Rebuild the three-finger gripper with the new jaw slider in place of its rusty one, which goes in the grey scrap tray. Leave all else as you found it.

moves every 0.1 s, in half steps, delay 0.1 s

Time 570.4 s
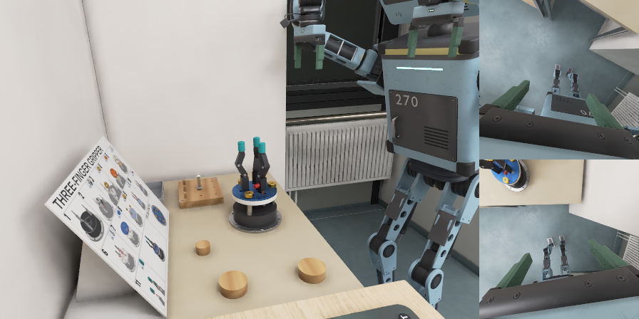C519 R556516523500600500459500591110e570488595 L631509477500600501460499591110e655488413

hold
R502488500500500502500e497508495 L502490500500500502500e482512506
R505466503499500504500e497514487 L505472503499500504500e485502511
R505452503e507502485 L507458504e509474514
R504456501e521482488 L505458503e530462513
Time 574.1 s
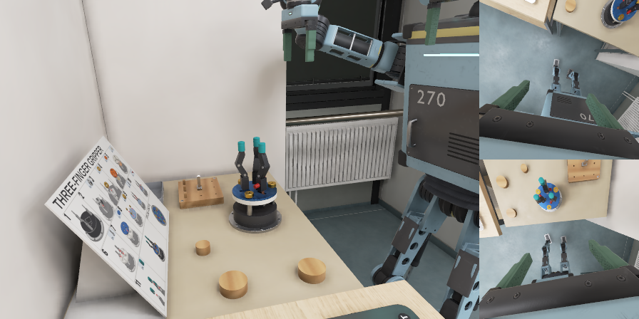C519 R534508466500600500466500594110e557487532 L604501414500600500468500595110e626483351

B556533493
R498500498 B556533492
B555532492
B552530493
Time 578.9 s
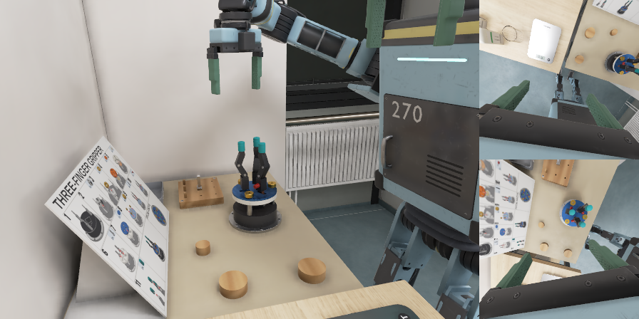C519 R497522431497600501578501562110e527481500 L554500359500600501472499596110e595481305

R496528507498562500500e506490510
R494528509500562500500e506490510
R495526511498562500500e506490510
R495524513498560502500e508490512
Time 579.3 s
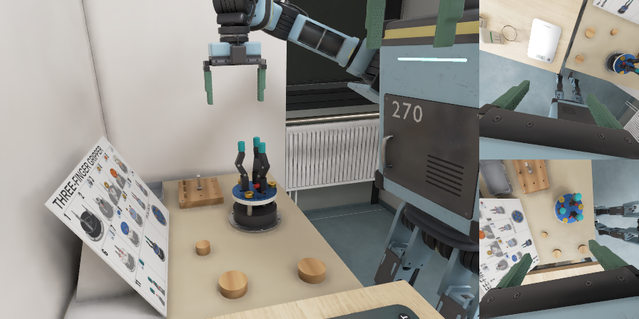C519 R496530433499600501599501513110e529479503 L554501359500600501472499596110e595482305

R497524514498558500500e506492510
R497526512498554498500e505494507
R495522511498550500500e505494507
R495520511500546500500e505494507
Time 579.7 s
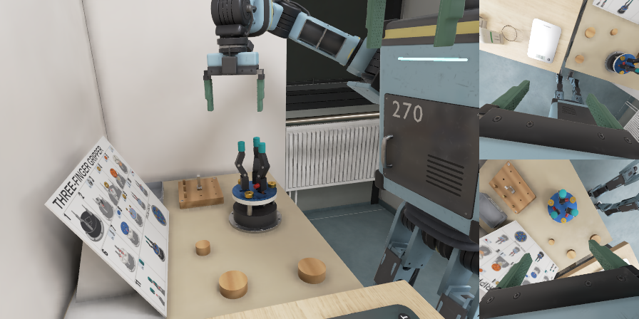C519 R495535436499600501596501472110e530477505 L554501359500600501472499596110e595481305

R499518512500542500500e505494507
R500516510498536500500e504496509
R498510510498530500500e505494507
R498510508500524498500
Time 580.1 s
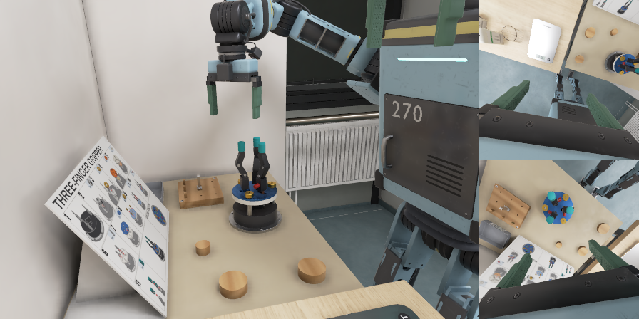C519 R495538438499600500586500449110e531476506 L554500359500600501472499596110e595481305

R499510506500520500500
R497504503500514500500
hold
hold
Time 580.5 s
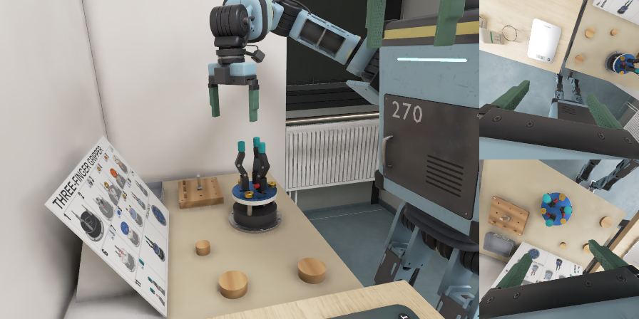C519 R494539439500600500578500437110e531476507 L554501359500600501472499596110e595481305

R500502500
hold
hold
hold
R497508497502502498460
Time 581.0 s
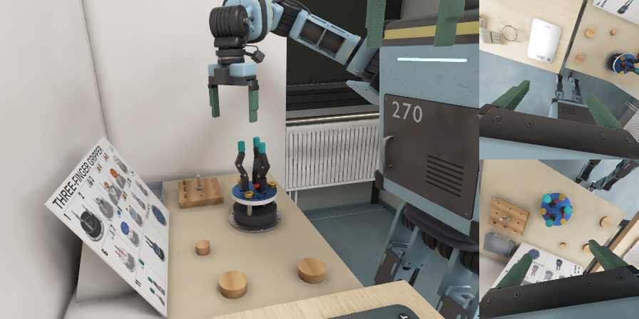C519 R494540439500600500578500438110e531476507 L554501359500600501472499596110e595482305

R494520492507504495460
R485542484517506489460
R480560479526510485460
R483582476535512479460
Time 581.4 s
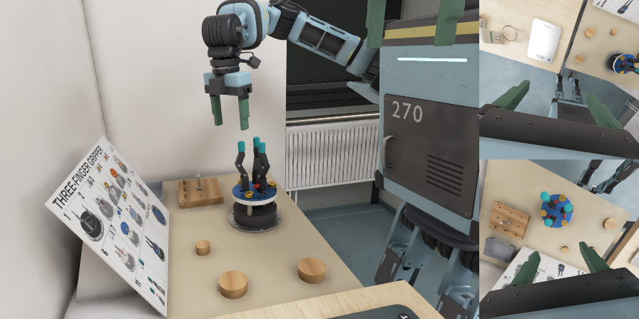C519 R492546437506599509576501435069e529478500 L554501359500600500472499596110e595481305

R493594478540514476463
R517598488542514477500e487574388
R539592501541514481500e495568413
R549580511534510485500
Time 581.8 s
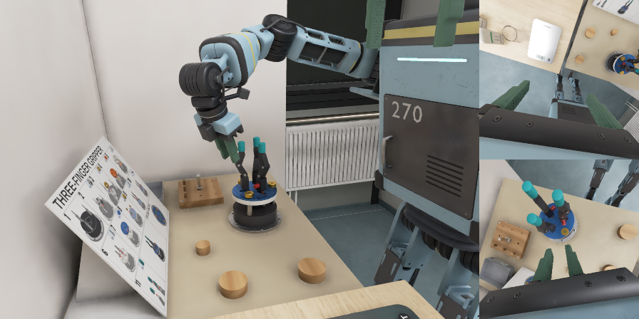C519 R494568434527588539569511428025e523496472 L554501359500600501472499596110e595481305

R547568519527508490500
R538552523518504494500
R528542521509502496500
R517528516
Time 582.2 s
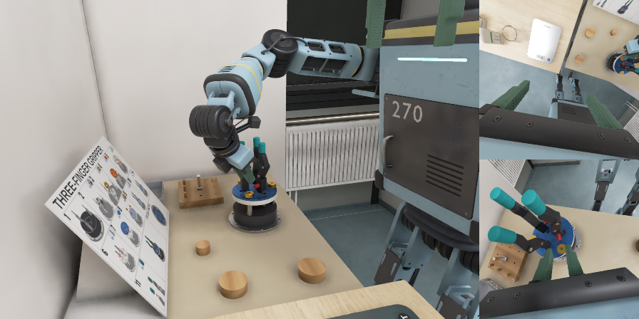C519 R502580437533580550567517428025e523503468 L554501359500600501472499596110e595481305

R512516511
R505506505
R502502502
hold
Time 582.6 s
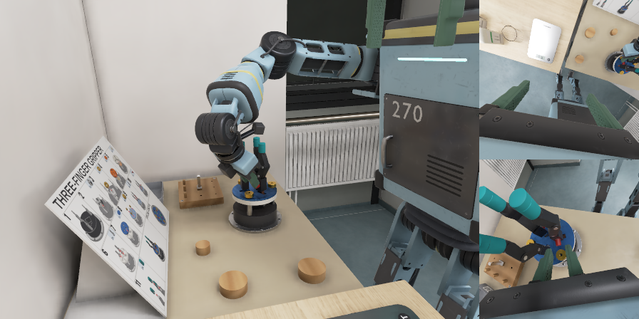C519 R504583439534580550567517428025e522504471 L554501359500600501472499596110e595481305

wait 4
R501504504
R506510510
R511516515
R512518517e495514523
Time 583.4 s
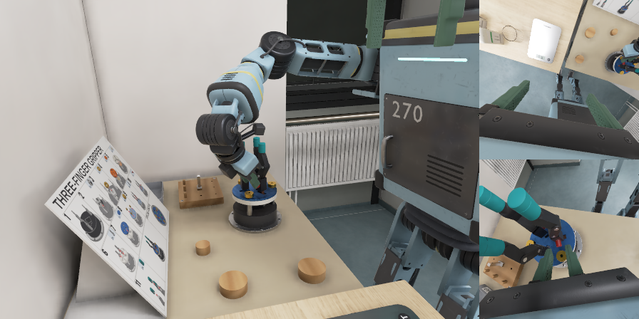C519 R505584440534580550567517428025e522504472 L554501359500600501472499596110e595481305

R511516515502502500500e495516523
R508512510500502500476
R505508503
R500500500500500500500
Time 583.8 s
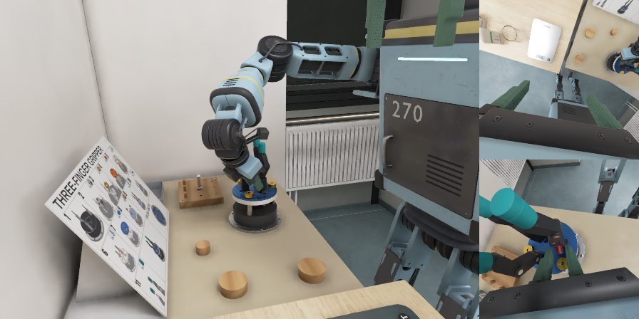C519 R507587443534580550566517427018e521506476 L554501359500600501472499596110e595482305

hold
hold
R498498500
R497498497
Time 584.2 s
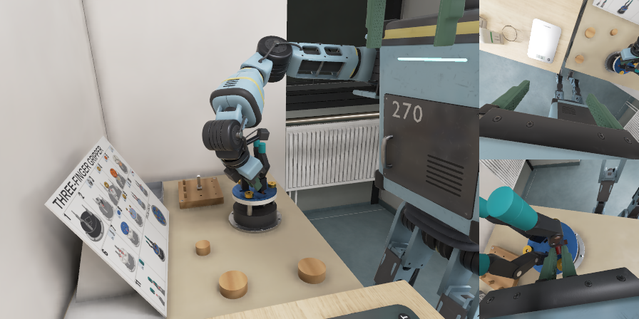C519 R507587443534580550566517427011e521506476 L554501359500600501472499596110e595481305

R494500492
R489498487
R483500484
R480498481
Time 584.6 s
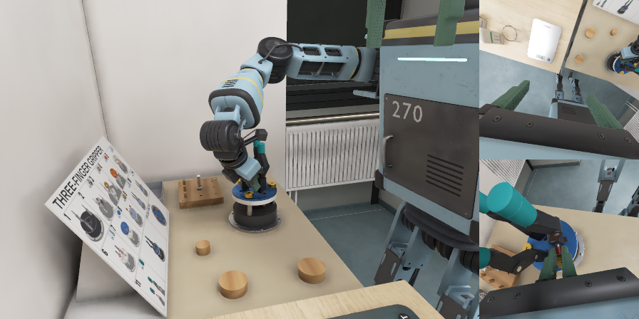C519 R505587442534580550566517427011e521508473 L554501359500600501472499596110e595481305

R473488473499504504500
R465480463498514510500
R458476449493534521500
R456476443487554532500
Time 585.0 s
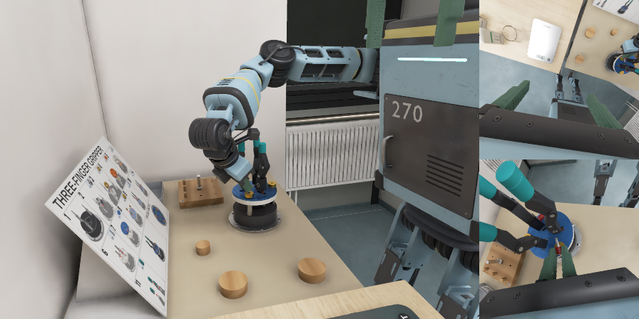C519 R499584435534582546559520422011e523509467 L554501359500600501472499596110e595481305

R450478448483568537500
R445484461482576535500
R439494478479580528500
R435500496479580522500
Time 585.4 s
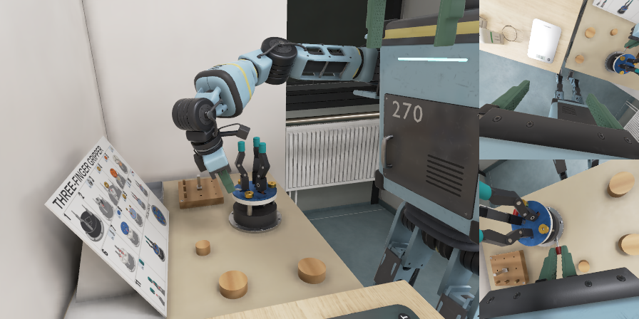C519 R488580425528594519507518402011e522507471 L554501359500600501472499596110e595481305

R445516508476582515500
R456532514475584509500e490502578
R471544520473582502500e493510583
R481552522472580496500e496520587
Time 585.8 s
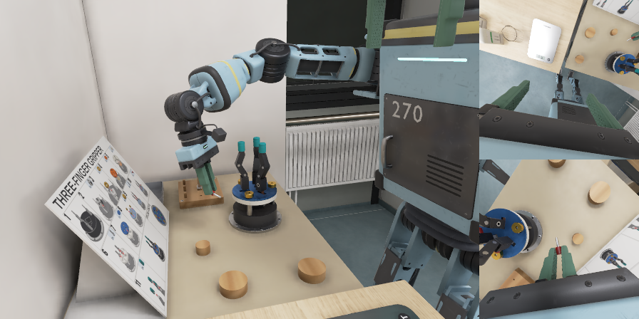C519 R478584426522597491454502411011e520507481 L554501359500600501472499596110e595482305

R486556524470580489500e502530589
R494566525469578483500
R492560525470570481500
R495562521472558479500
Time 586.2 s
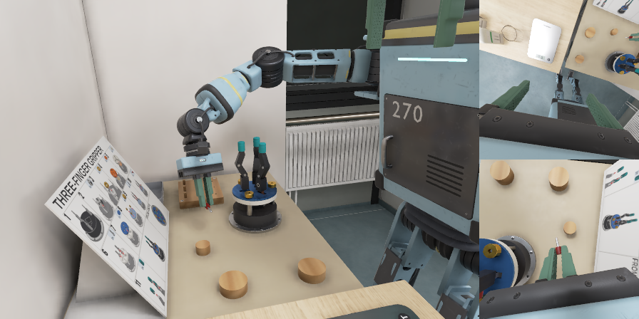C519 R474597431512589456408492460011e521516503 L554501359500600501472499596110e595481305

R496564516481540483500
R498560508488522489500
R500548502495510495500
R500538502498504500500
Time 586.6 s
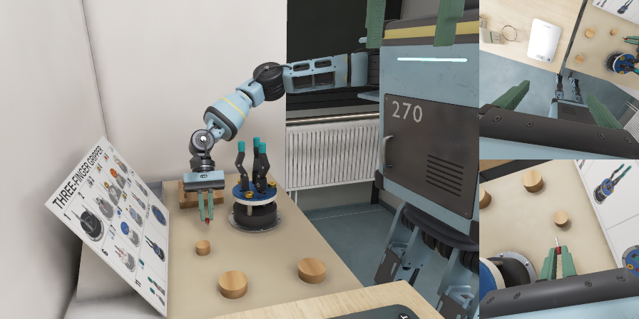C519 R473610434508581442401500486011e522528506 L554501359500600501472499596110e595482305

R500522500
R500514500
R500508500
R500506500
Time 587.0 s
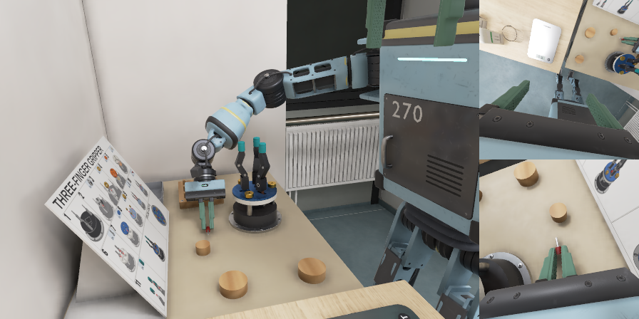C519 R473615434507581441401499487011e523530506 L554501359500600501472499596110e595481305

R500506500
R500506500
R500504500
R500504500
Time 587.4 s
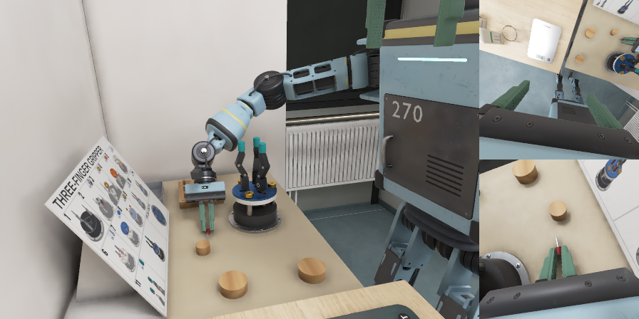C519 R473616434507581441401499487011e523531505 L554501359500600501472499596110e595481305

hold
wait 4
R500500500
hold
hold
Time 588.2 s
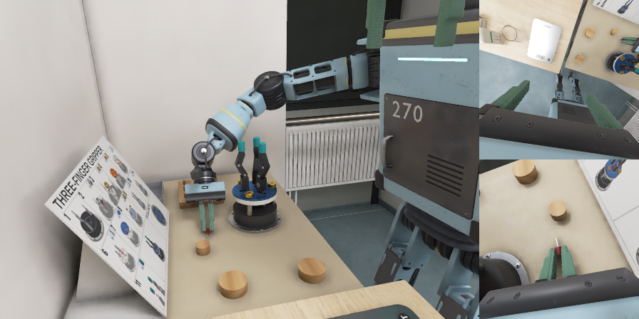C519 R473616434507581441401499487011e523531505 L554501359500600501472499596110e595482305

hold
R500500500500500500514
hold
hold
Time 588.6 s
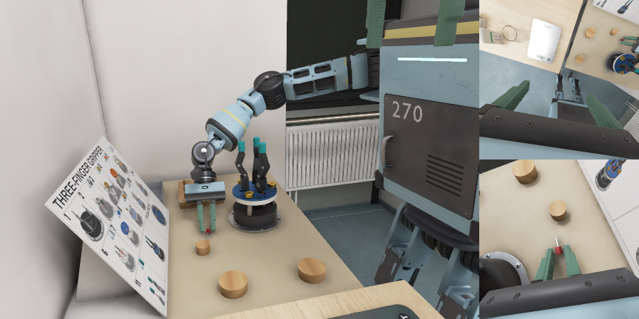C519 R473616434507581442401500487025e523531505 L554501359500600501472499596110e595481305

hold
R500496502
R498486508
R499468514502498500500
R498438516503496503500
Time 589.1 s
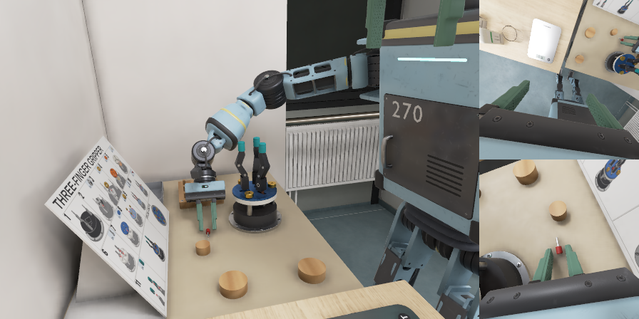C519 R473615435507581442401500487025e523530506 L554501359500600501472499596110e595481305

R500410510507494506500
R500390498510490509500
R503384488512488509500
R504382484515488507500
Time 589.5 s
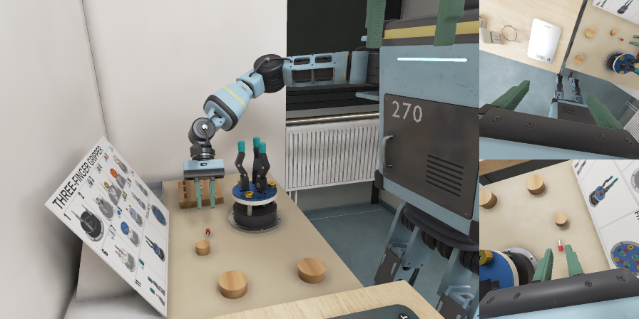C519 R473594437506585447402495481025e523511511 L554501359500600501472499596110e595481305

R504382482515486507509
R504380482515486507500
R504382484515486507500
R504380484515486507500
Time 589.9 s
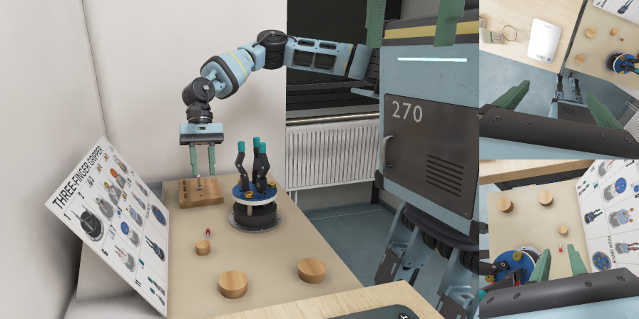C519 R474568433505590457405492471034e525494508 L554501359500600501472499596110e595481305

R507382485515486507500e517428471
R516384485515486507500e521428470
R536392488517484508500
R564406490519482508500
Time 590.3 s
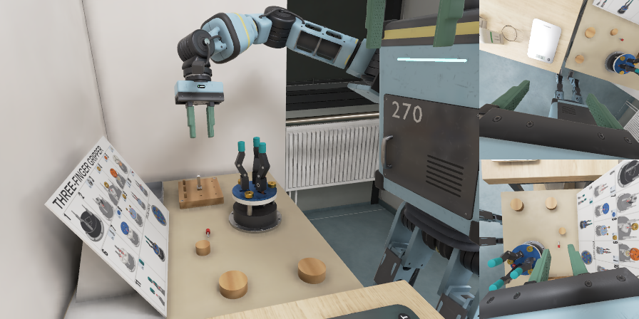C519 R476542430503595468409490460034e529478503 L554501359500600501472499596110e595481305

R589436496519482506500
R608470504518482504500
R612504513518482504500
R604538528518482504500e517488533
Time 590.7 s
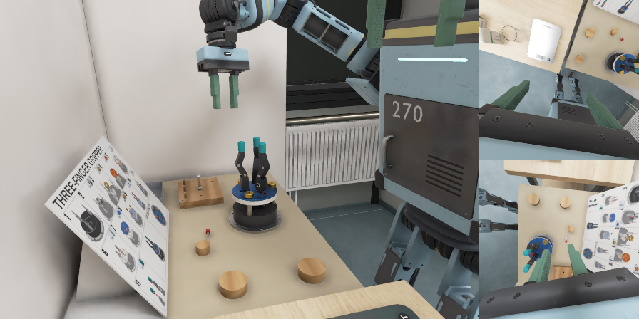C519 R497531430502598482416492447034e537467506 L554501359500600501472499596110e595482305

R586562538518482504500e507504532
R556576543516484502500e494520527
R531576542514488501500e484534525
R516568537510490500500e481538518
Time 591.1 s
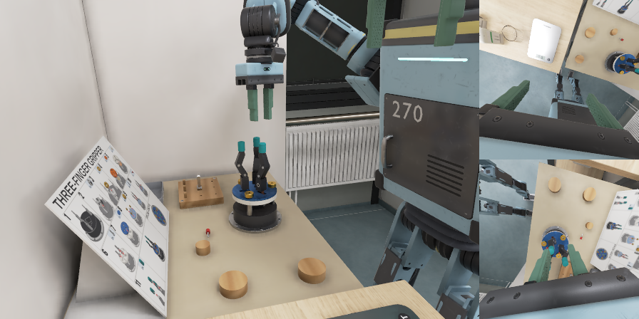C519 R513545438500600495423497436034e536471512 L554501359500600501472499596110e594482305

R506548528508492502500
R504534519
R502522509502498498500e493514505
R499506504e495512505
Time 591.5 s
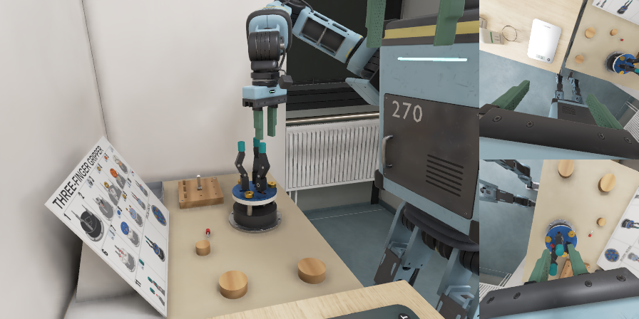C519 R514554444500600499426499433034e535475514 L554501359500600501472499596110e595482305

Re498506502
R500500500
hold
hold
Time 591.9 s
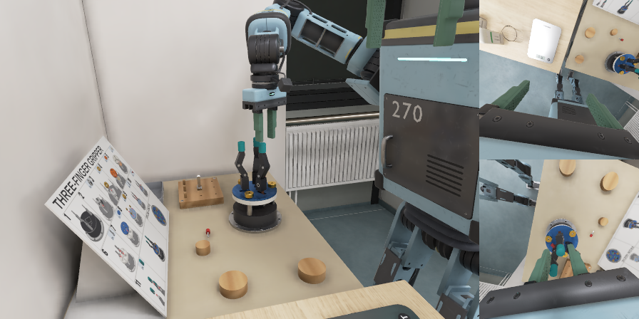C519 R514555444500600500426500432034e534475515 L554501359500600501472499596110e595481305

hold
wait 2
R502500498
R507500497 B502498501
R513500497 B505495502
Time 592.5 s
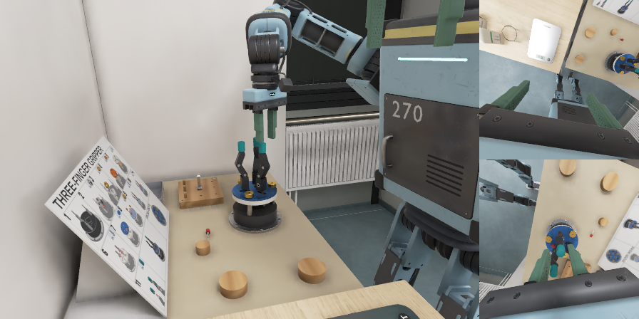C519 R515555444500600500426500432034e534475515 L554501359500600501472499596110e594481306

R515500497500502500500 B507493504
R513502497 B507492504
R513500497 B506493503
R511500496 B504495502
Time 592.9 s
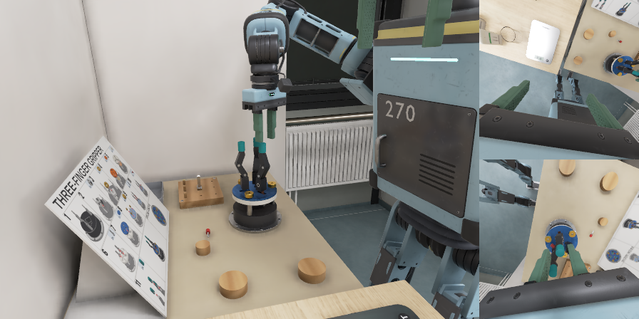C519 R514555444500600500426500432034e531474515 L551501361500600501471499596110e593481307

R507500497
hold
hold
hold
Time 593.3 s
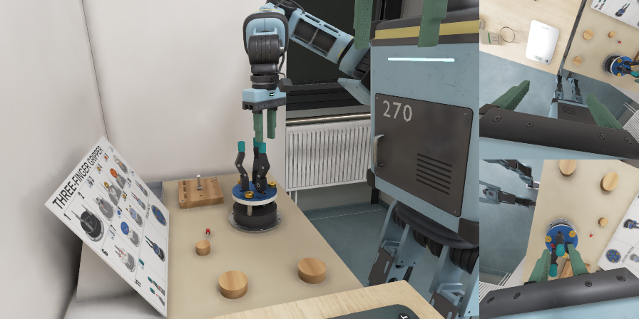C519 R514555444500600500427500432034e529474516 L551501361500600501471499596110e592481308

hold
hold
hold
hold
R500512500
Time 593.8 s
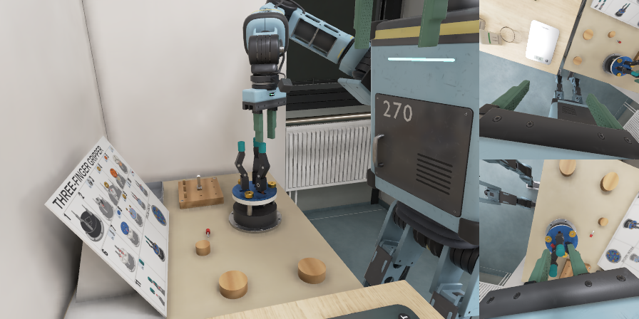C519 R514555444500600500427500432034e529474516 L551501361500600501471499596110e592481308

R500528500
R500552498500502500500
R498568498e475544494
R500568500e474550496
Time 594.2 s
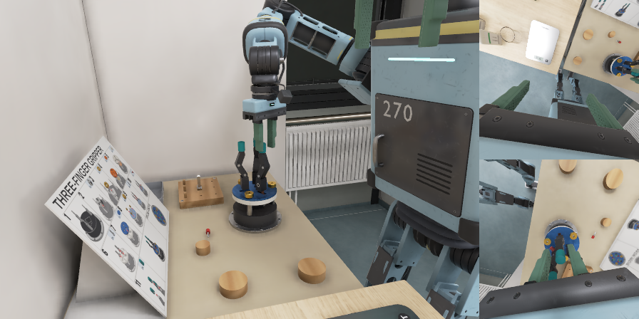C519 R514565444500600500426500433034e526480514 L551501361500600501470499596110e592481308

R500560502500500502500
R500542500
R502524498500500500466
R500510500
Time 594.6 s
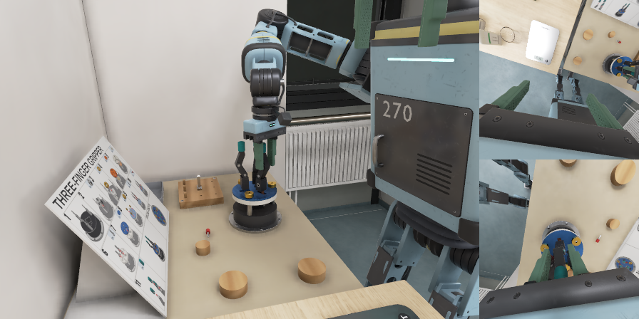C519 R514575444500600500426500433025e523485513 L551501361500600501470499596110e592481308

hold
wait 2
R500498500
R500494500
R500486500
